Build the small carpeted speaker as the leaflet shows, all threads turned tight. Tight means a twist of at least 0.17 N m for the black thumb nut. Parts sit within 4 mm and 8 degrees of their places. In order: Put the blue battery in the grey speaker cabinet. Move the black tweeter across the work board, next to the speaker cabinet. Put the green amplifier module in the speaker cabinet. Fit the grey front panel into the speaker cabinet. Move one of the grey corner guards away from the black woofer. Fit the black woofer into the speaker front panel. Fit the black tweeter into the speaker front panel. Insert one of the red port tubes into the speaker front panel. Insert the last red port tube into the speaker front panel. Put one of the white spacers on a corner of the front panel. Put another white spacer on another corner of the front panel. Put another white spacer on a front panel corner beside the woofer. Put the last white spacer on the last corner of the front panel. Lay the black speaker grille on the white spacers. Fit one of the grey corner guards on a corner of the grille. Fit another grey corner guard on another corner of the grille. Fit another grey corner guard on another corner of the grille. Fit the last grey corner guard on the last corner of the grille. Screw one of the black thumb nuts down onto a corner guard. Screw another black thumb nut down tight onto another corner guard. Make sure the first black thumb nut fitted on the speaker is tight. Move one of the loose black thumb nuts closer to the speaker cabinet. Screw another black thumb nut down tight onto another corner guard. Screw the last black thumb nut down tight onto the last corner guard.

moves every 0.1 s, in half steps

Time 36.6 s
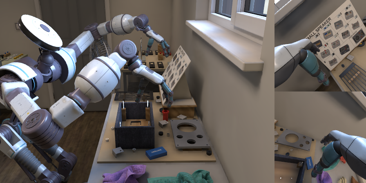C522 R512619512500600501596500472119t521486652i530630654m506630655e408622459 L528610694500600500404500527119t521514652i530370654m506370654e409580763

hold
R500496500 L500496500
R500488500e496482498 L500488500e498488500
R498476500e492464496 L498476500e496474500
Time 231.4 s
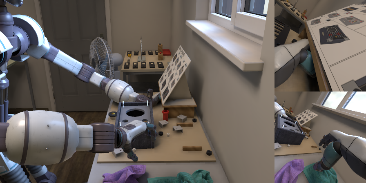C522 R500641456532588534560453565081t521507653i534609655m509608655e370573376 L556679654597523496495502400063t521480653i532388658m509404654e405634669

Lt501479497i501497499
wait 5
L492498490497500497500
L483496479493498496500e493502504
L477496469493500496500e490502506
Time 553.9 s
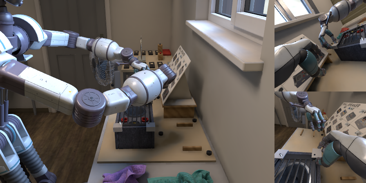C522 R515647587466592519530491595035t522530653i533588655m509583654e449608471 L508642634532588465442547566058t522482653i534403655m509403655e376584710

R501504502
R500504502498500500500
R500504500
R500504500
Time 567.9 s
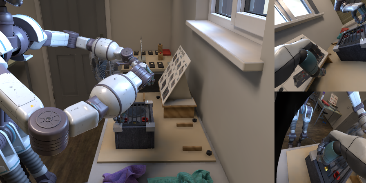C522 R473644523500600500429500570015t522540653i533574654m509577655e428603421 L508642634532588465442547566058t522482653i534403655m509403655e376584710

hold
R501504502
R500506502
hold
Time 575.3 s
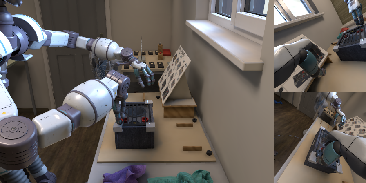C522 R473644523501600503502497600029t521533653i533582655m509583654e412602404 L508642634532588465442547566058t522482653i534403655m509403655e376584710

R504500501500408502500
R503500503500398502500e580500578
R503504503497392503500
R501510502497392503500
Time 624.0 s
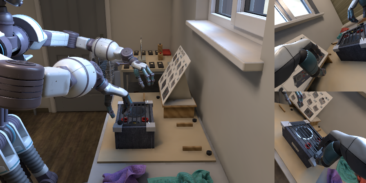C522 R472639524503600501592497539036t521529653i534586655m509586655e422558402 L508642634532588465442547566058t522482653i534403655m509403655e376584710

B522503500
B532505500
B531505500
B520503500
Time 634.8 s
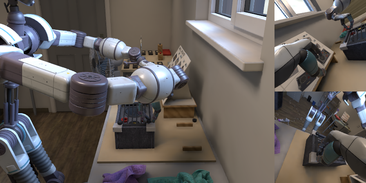C522 R508646524498599511407494537014t521538653i534573654m509572654e458579437 L521642636532588465442547566058t522482653i534403655m509403655e388584712

R502506500
R500504500500506500500
R500504500500538498500e481500462
R500504500500572498500
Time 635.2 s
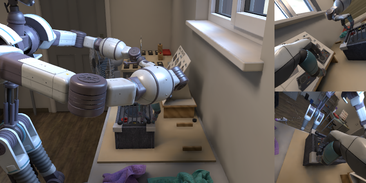C522 R508647524499599511412495547013t522539653i534573654m509571654e456580434 L521642636532588465442547566058t522482653i534403655m509403655e388584712

R500504498502598499500e439502406
R500504498502608499500
R500504498502604499500e430488408
R500504500504596499500
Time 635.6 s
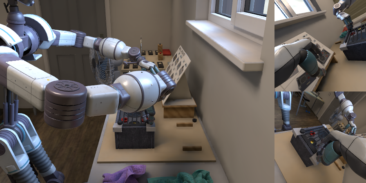C522 R508647524507599507465496594013t521539653i534573654m509572654e444579416 L520642635532588465442547566058t522482653i534403655m509403655e388584712

R502502500504584499500e449474442
R502502500505572497500
R502502500503558497500
R502504500502548499500
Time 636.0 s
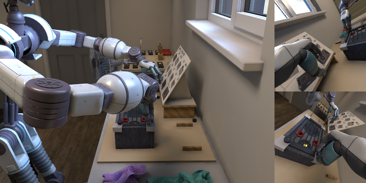C522 R508647524511599504518494598013t522538653i534573654m509571654e436573407 L520642635532588465442547566058t522482653i534403655m509403655e388584712

R502504500500542498500e491478487
R502502499500540498500
R502502499500538500500
R502502499500538500500
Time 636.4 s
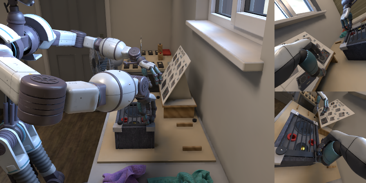C522 R508647524511599501546494589013t521538653i534573654m509571654e434570405 L520642636532588465442547566058t522482653i534403655m509403655e388584712

R502502500500538498500
R502502500500542498500t500511498m500497499
R502502500500550500500e505524505
R502502500498558500500
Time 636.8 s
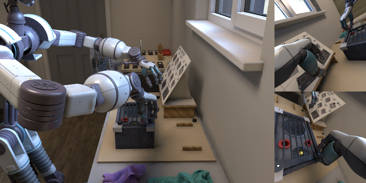C522 R508647524511599498571494570014t521538653i534573654m509572655e434574405 L520642635532588465442547566058t522482653i534403655m509403655e388584712

R502502500499572498500
R502502500499586498500e534540544
R504502501500600498500
R504502501498608500500t502511497m500496498e568540589
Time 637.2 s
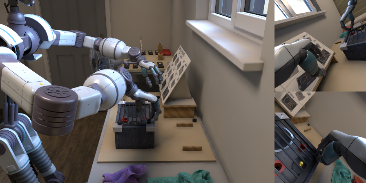C522 R508647524508599493598494517014t520538653i534572654m509572655e440582413 L520641636532588465442547566058t522482653i534403655m509403655e388584712

R502502500498606500500
R502502500496594499500e561536595
R502502500496570499500
R500500500496538501500
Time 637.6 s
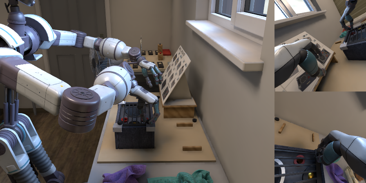C522 R508648524502600490588494453014t519538653i534572654m509572654e452590430 L521642636532588465442547566058t522482653i534403655m509403655e388584712

R500500498496516501500t504512497i498494498
hold
hold
hold
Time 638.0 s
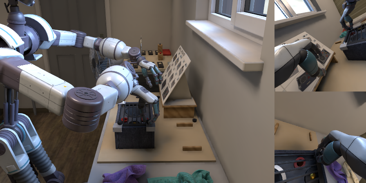C522 R508648524501599489585493447014t520537653i533572654m509572654e453591433 L520642636532588465442547566058t522482653i534403655m509403655e388584712

R500504500504504501500t502506498i499497499m500498499
R498504500509508498500t499500500i500499500m500499500
R496504501511512497500t500499500i500501500m500501500
R495504503513512497500
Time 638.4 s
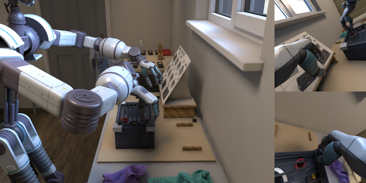C522 R508648524503600494581495442016t520536653i534573655m509572655e452593432 L521642635532588465442547566058t522482653i534403655m509403655e388584712

R497498503509506498500t501499500i500501500m500501500
R497492503504492499500i500501500m500501500
R497484503500464500500t500495500i500505500m500505500e486470464
R498482501500434502500t500496500i500509500m500509499e469454435
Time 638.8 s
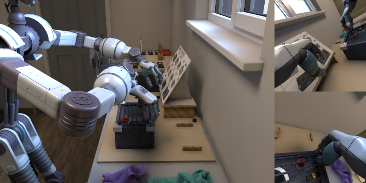C522 R508646524504600498585496448021t520535653i534576655m509577655e450592428 L521642636532588465442547566058t522482653i534403655m509403655e388584712

R499486498500408502500t501498500i500507500m500509499e447454413
R497496495500394502500t501501500m500504500e431460403
R498500493502394500500
R499500496504402501500m500498500e441462430
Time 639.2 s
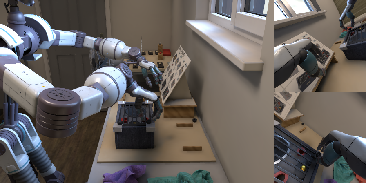C522 R507644524504600499599496516030t521533653i534583655m509584655e439583412 L520641635532588465442547566058t522482653i534403655m509403655e388584712

R501502496504414501500
R504498499504426501500
R502500499504438501500
R502498499504448501500
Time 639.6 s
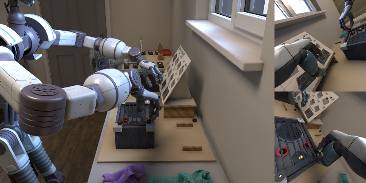C522 R507645524504600501575496566029t521533653i534583655m509582654e433577405 L521642636532588465442547566058t522482653i534403655m509403655e388584712

R503500497501454502500
R502500499501458502500e506482501
R500500500502458500500
R502498500500458500500
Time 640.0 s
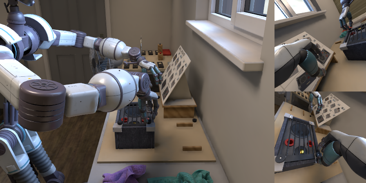C522 R508644524503600503550496586029t521533653i534583655m509582654e433573405 L521642635532588465442547566058t522482653i534403655m509403655e388584712

R502500499500456502500
R502502499500454502500
R502502499500444502500
R502500500500432502500
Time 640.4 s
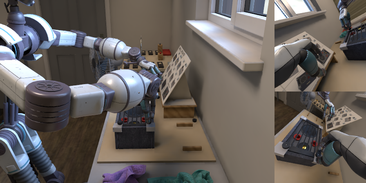C522 R508644523502600503517497598029t521533653i534583655m509582654e437576408 L520642635532588465442547566058t522482653i534403655m509403655e388584712

R502500500500418502500
R501500502500404502500
R503500503498394501500
R503500503498390501500e575506603
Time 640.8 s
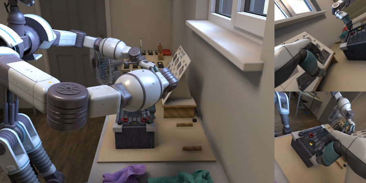C522 R508644523500600504452496588029t521533653i534583655m509582654e447582422 L521642635532588465442547566058t522482653i534403655m509403655e388584712

R501504502496388501500
R501508502496386501500e568488610
R501514502496396501500e555486600
R501516502494410500500e543482583
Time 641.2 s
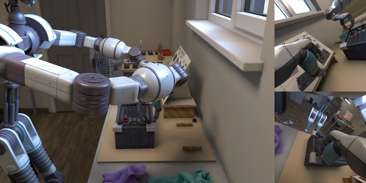C522 R508646524497600504404496527029t521533653i534583655m509582654e460581442 L521642636531588465442547566058t522482653i534403655m509403655e388584712

R500516500494438499500e529474557
R500512498494468499500e517474531
R503504497496488499500e509480513
hold
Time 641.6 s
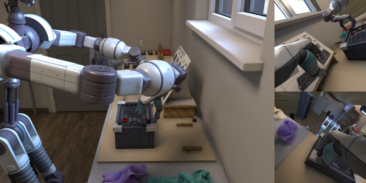C522 R508648524497600501400497497029t521533653i534583655m509582654e464576450 L521642636532588465442547566058t522482653i534403655m509403655e388584712

hold
hold
R500500500i500499500
Rt500504500i500496500m500496500
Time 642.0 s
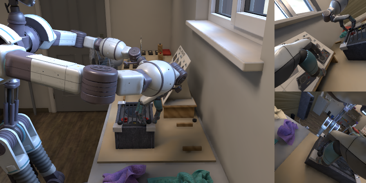C522 R508649524497600500400497497029t521533653i534582655m509582654e465576450 L521642636532588465442547566058t522482653i534403655m509403655e388584712

R500500500500502500500t500505500i500495500m500495500
R500500500500504500500t501500500i500495500m500495500
R500500500500506500500t500498500i500495500m500495500
R500500500500510500500i500499500m500495500
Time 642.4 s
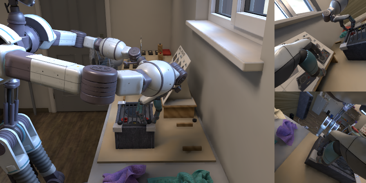C522 R508648524497600500400497500021t521535653i534577655m509577655e464577449 L520642636532588465442547566058t522482653i534403655m509403655e388584712

R500500498500536500500t501500500i500499500m500499500
R502500499500566500500t501505499i499497499m500499499e475508451
R501500496500592498500t501511497i499494498m499496497
R499500496502608499500t501516495i499491497m499492496e446510402
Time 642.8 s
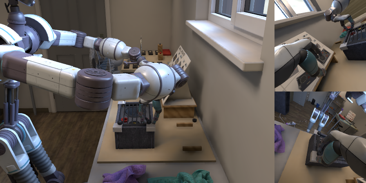C522 R508648524498600500409498541017t522539652i534576655m509576654e460578440 L521642636532588465442547566058t522482653i534403655m509403655e388584712

R499502496504616499500t501514496
R499498498504614499500e428500391
R497500497504608499500i498492498
R498500500504600499500e433482413
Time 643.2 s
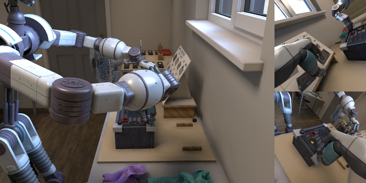C522 R508648524499600502467498594013t521541652i534575654m509574653e446578419 L521642635532588465442547566058t522482653i534403655m509403655e388584712

R498498500504590499500t503512497
R498500500503578497500
R498500501503566497500e468470461
R498498501502556499500
